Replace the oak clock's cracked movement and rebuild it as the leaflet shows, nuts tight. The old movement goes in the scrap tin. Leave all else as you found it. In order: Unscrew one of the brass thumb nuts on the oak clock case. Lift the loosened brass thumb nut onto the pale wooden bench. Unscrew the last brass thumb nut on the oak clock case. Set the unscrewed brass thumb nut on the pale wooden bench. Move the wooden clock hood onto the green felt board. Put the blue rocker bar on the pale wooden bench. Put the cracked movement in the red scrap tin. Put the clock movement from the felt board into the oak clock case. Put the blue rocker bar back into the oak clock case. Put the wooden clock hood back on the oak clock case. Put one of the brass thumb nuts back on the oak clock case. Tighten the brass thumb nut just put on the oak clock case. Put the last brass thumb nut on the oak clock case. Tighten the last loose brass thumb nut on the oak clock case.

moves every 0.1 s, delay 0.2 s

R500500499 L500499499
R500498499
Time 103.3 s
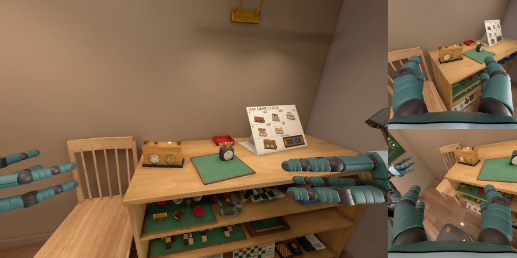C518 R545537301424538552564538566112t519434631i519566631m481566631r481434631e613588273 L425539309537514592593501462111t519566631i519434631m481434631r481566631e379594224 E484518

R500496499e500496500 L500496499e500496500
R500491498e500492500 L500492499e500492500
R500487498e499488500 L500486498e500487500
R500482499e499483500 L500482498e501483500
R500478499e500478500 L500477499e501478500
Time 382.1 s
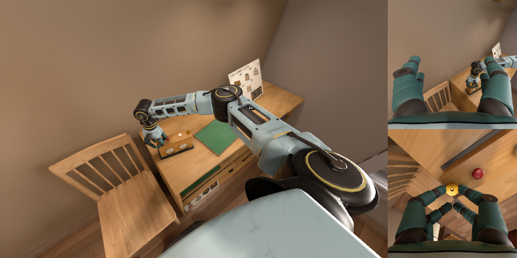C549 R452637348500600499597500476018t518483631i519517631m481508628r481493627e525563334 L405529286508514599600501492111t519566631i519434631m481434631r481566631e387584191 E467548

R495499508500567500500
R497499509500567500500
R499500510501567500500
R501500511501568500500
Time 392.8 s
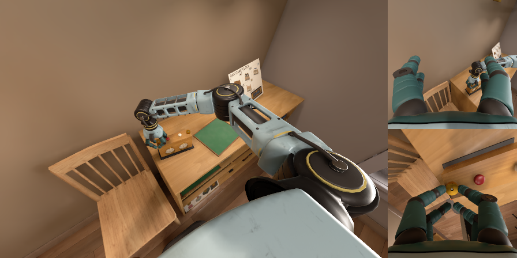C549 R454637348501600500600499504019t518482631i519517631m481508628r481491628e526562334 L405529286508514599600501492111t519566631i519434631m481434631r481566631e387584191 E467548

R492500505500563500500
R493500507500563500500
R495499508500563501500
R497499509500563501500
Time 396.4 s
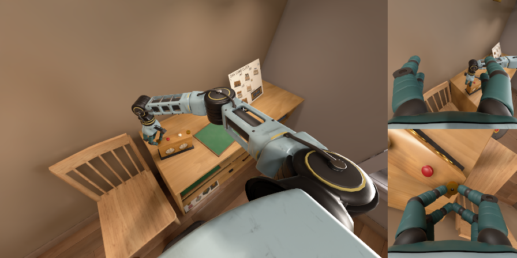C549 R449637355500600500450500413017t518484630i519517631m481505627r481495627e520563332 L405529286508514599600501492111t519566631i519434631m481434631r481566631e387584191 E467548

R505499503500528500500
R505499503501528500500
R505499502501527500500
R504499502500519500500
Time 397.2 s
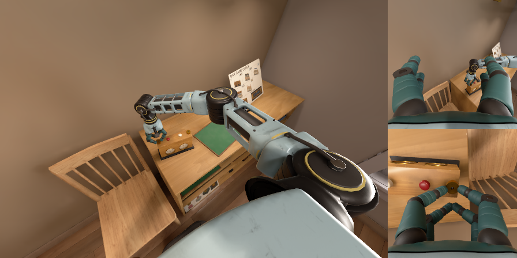C549 R451637357500600500411500455016t518484629i519516630m481505627r481495627e522564332 L405529286508514599600501492111t519566631i519434631m481434631r481566631e387584190 E467548

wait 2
Rt501517493i499472485m500482489r500518489
Rt500506498i500490496m500494497r500506497
Rt500499500i500501500m500501500r500499500
Rt500497500i500503500m500503500r500497500
R502499498t500495500i500504500m500505500r500495500
Ri500503500
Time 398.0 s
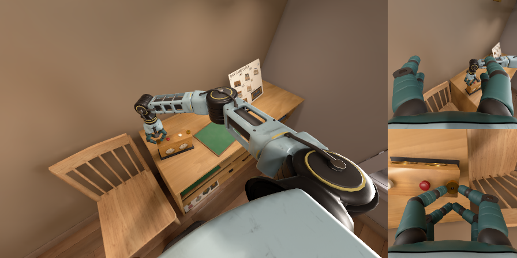C549 R451637357500600500410500456018t518483630i519518631m481506627r481494627e522564332 L405529286508514599600501492111t519566631i519434631m481434631r481566631e387584191 E467548

hold
Rt500500501i500502500m500508502r500492502
Rt500499501m500510503r500490503
Rt501499501m500510503r500489503
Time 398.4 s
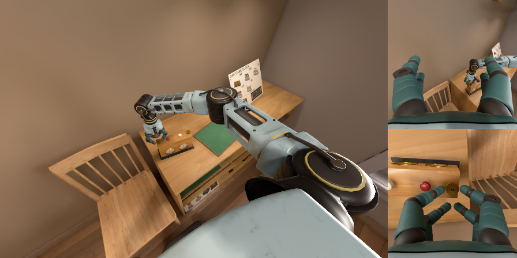C549 R451637357500600500410500456027t518479630i519521631m481511627r481490627e522564332 L405529286508514599600501492111t519566631i519434631m481434631r481566631e387584191 E467548

Ri500501500m500507502
Rt501499500m500505501r500495501
Rm500503501r500497501
Rt500499500
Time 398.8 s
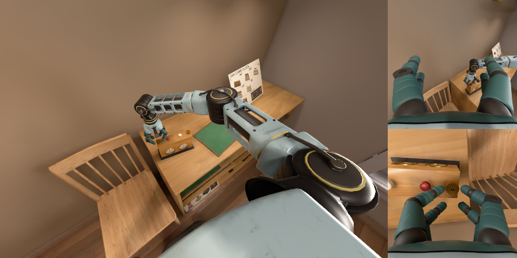C549 R451637357500600500410500456029t518478631i519523631m481520630r481480630e522564332 L405529286508514599600501492111t519566631i519434631m481434631r481566631e387584191 E467548

R501499499500497500500
R499499498500481500500
R497499496500465500500
R497499496500468500500
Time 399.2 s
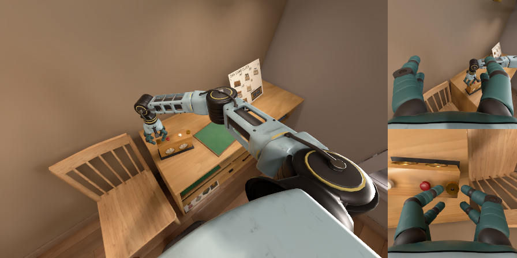C549 R451637357500600500411500453030t519477631i519523631m481523631r481477631e521564332 L405529286508514599600501492111t519566631i519434631m481434631r481566631e387584191 E467548

R499499497500481500500
hold
hold
hold
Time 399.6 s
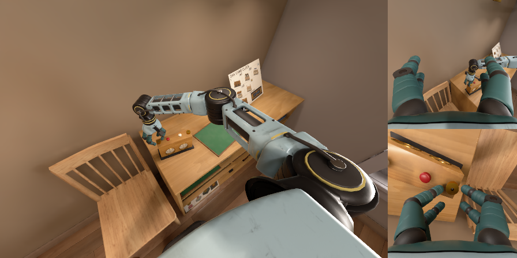C549 R450637356500600500430500428030t519477631i519523631m481523631r481477631e520564332 L405529286508514599600501492111t519566631i519434631m481434631r481566631e387584191 E467548

Rt500505500i500495500m500494500r500506500
Rt500511500i500489500m500488500r500512500
R501500500t500511500i500489500
Rt500502499i500495498m500495498r500505498
Rt500510495i500481491m500485492r500515492
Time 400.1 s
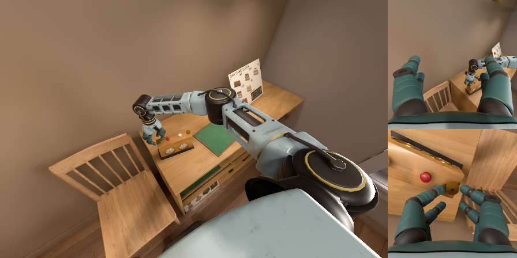C549 R450637356500600500431500427023t519481631i519520631m481519631r481481631e520564332 L405529286508514599600501492111t519566631i519434631m481434631r481566631e387584191 E467548

Rt500519490i500468482m500474484r500526484
Rt500523488i500465479m500471481r500529481
R502499500500502501500t500524488i500463478m500475484r500524484
R502499500500504501500
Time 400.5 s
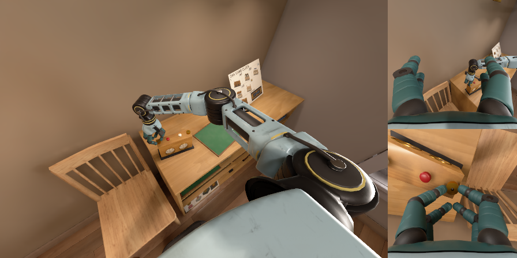C548 R450637356500600500431500428017t519483630i519517630m481506627r481494626e520564332 L405529286508514599600501492111t519566631i519434631m481434631r481566631e387584191 E467548

R503499501500511500500
R504499502500518500500
R504499502500523500500
R505499502500525500500
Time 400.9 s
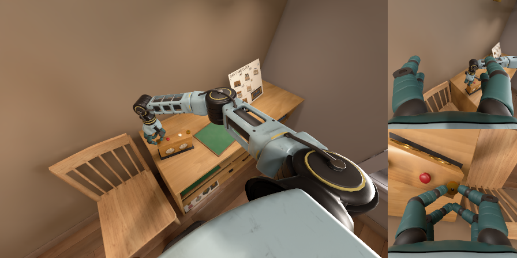C549 R450637356500600500428500431016t519484630i519517630m481505626r481495626e521564332 L405529286508514599600501492111t519566631i519434631m481434631r481566631e387584191 E467548

R505499502500526500500
R505499502500526500500
R505499501500526500500
R505499501500525500500
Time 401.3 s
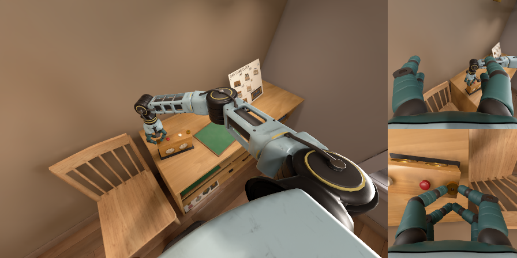C548 R451637357500600500411500454017t518484630i519517630m481505627r481495626e522564332 L405529286508514599600501492111t519566631i519434631m481434631r481566631e387584191 E467548

R504499500500518500500
hold
hold
hold
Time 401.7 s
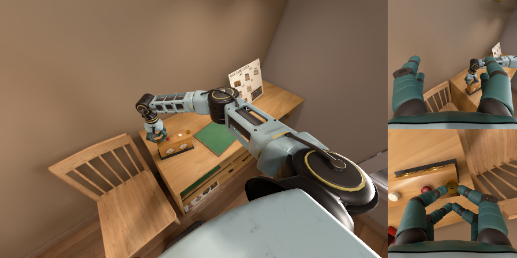C549 R453637358500600500402500481015t518484630i519516630m481505627r481495626e523564332 L405529286508514599600501492111t519566631i519434631m481434631r481566631e387584190 E467548

hold
hold
R501499499500500500500
hold
hold
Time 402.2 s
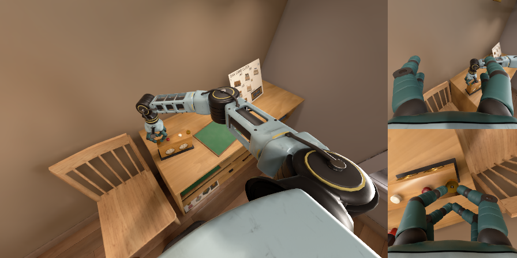C549 R453637358500600500401500483015t518484630i519516630m481505627r481495626e523564333 L405529286508514599600501492111t519566631i519434631m481434631r481566631e387584191 E467548

hold
Rt501517493i499474487m500483490r500517490
Rt500505498i500492497m500495497r500505497
Rt500499500i500501500m500502500r500498500
Rt500497500i500503500m500504500r500496500
Rt500495500i500505500m500508501r500492501
Rt500493501i500506500m500512503r500488503
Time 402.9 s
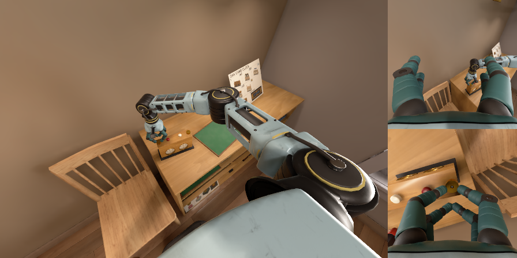C549 R453637358500600500401500483018t518483630i519517631m481506627r481494627e523564333 L405529286508514599600501492111t519566631i519434631m481434631r481566631e387584191 E467548

Rt500493501m500513503r500488503
Rt500498501m500511503r500490503
Rr500493502
hold
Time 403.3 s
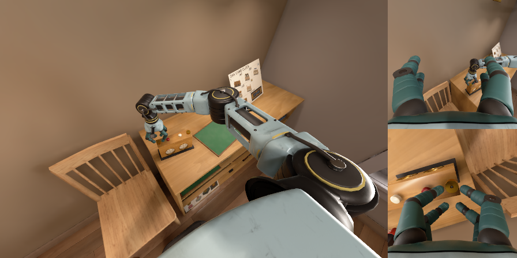C549 R453637358500600500401500483030t518476631i519522631m481516629r481484629e523564333 L405529286508514599600501492111t519566631i519434631m481434631r481566631e387584191 E467548

hold
R500499497500487500500i500499500
R499499495500474500500
R497499494500464500500
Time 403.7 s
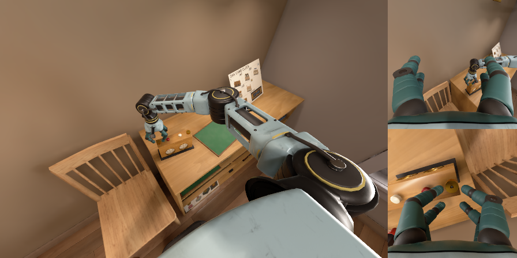C549 R453637358500600500401500483031t518477631i519524631m481522631r481477631e523564333 L405529286508514599600501492111t519566631i519434631m481434631r481566631e387584191 E467548

R497499495500464500500
R498499497500474500500
hold
hold
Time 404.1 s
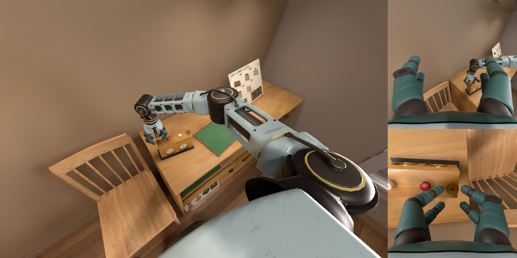C549 R451637356500600500413500450030t518477631i519523631m481523631r481477631e522564332 L405529286508514599600501492111t519566631i519434631m481434631r481566631e387584191 E467548

hold
hold
Rt501512500i500489500m500489500r500511500
hold
Ri500490500r500511500
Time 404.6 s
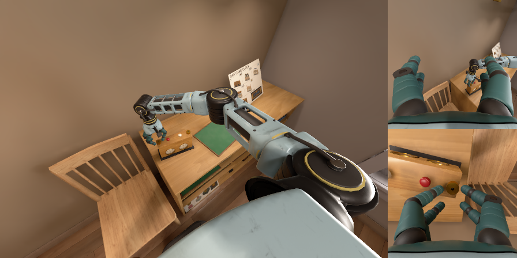C549 R451637356500600500420500441030t518477631i519523631m481523631r481477631e522564332 L405529286508514599600501492111t519566631i519434631m481434631r481566631e387584191 E467548

Rt500505497i500490496m500493497r500507497
Rt500514492i500476488m500482490r500518490
R501501499t500521488i500467480m500474483r500526483
R502500499500501500500i500466480m500477485
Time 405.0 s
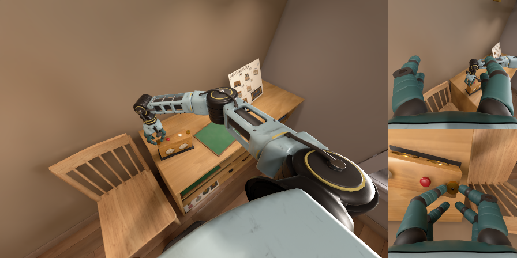C549 R451637356500600500419500441019t519483632i519519632m481512630r481488631e522564332 L405529286508514599600501492111t519566631i519434631m481434631r481566631e387584191 E467548

R502499500500503500500t500522488i500466479m500479486r500521486
R503499500500507500500
R503499500500512500500i500465478
R504499501500517500500
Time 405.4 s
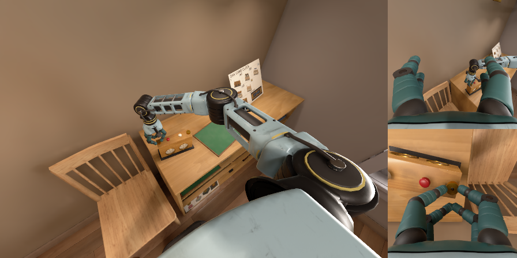C549 R451637356500600500419500442016t519484630i519517631m481505626r481495626e522564332 L405529286508514599600501492111t519566631i519434631m481434631r481566631e387584191 E467548

R505499501500520500500
R505499501500521500500
R505499501500521500500
R504499501500517500500
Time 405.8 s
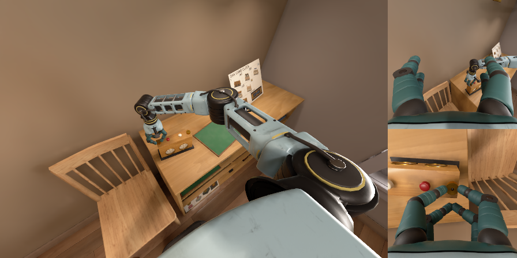C549 R452637356500600500410500457016t518484630i519516631m481505626r481495626e522564332 L405529286508514599600501492111t519566631i519434631m481434631r481566631e387584191 E467548

hold
R502499500500505500500
hold
hold
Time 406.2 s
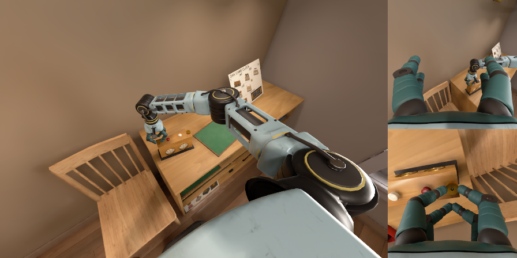C549 R453637357500600500403500475016t518484629i519517631m481505626r481495626e523564333 L405529286508514599600501492111t519566631i519434631m481434631r481566631e387584191 E467548

hold
Rt500516493i500473485m500484490r500516490
Rt500506498i500490496m500494497r500506497
Rt500499500i500501500m500501500r500499500
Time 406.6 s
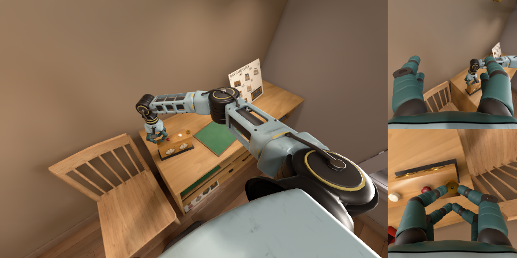C549 R453637357500600500403500477016t518484629i519516630m481505626r481495626e523564333 L405529286508514599600501492111t519566631i519434631m481434631r481566631e387584191 E467548

Rt500497500i500503500m500503500r500497500
Rt500496500i500504500m500504500r500496500
hold
Rt500498500
Ri500502500m500507502r500493502
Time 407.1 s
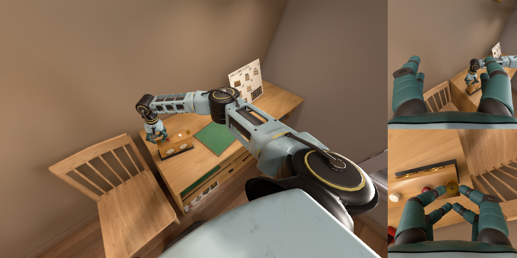C549 R453637357500600500403500477022t518481630i519519631m481508626r481492626e523564333 L405529286508514599600501492111t519566631i519434631m481434631r481566631e387584191 E467548

Rt500499501m500510503r500490503
Rt500498501i500502500m500511504r500489504
Rm500509503r500491503
Rm500506502
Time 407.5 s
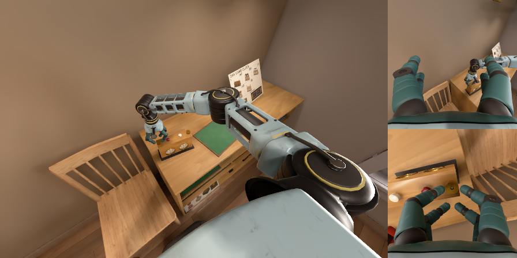C549 R453637357500600500403500477027t518479630i519522631m481514628r481486628e523564333 L405529286508514599600501492111t519566631i519434631m481434631r481566631e387584191 E467548

hold
Rt500499501r500498501
R502497500t500493500i500506500m500507500r500493500
R503487499t500492500i500507500m500508500r500492500
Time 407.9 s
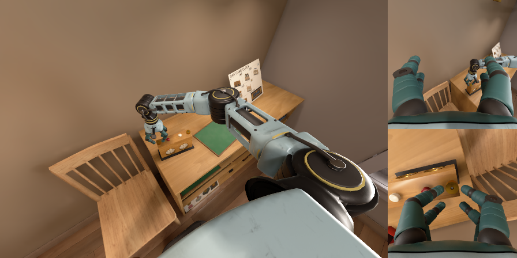C549 R453637357500600500403500477030t518477631i519523631m481522631r481478631e523564333 L405529286508514599600501492111t519566631i519434631m481434631r481566631e387584191 E467548

R505475497501498500500r500493500
R510469493503490499500
R516470489505479497500
R522476484506467494500
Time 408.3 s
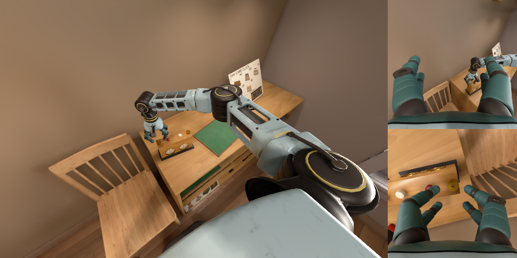C549 R453632356500600501403500475043t518470631i519529631m481529631r481471631e524562333 L405529286508514599600501492111t519566631i519434631m481434631r481566631e387584191 E467548

R526481480507459492500
R529484478507454490500
R530484477507453488500
R531485477506452486500
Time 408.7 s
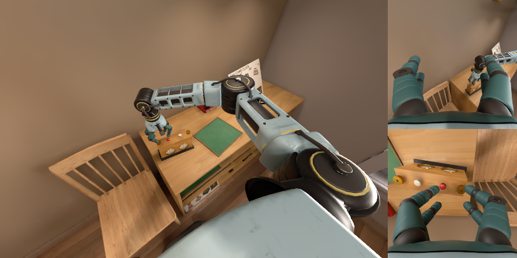C549 R460624351504599510420509441045t518469631i519530631m481530631r481470631e532556336 L405529286508514599600501492111t519566631i519434631m481434631r481566631e387584191 E467548

R531485477506453485500e514482501
R532485476505453483500
R532485476504454482500
R531485477503456481500
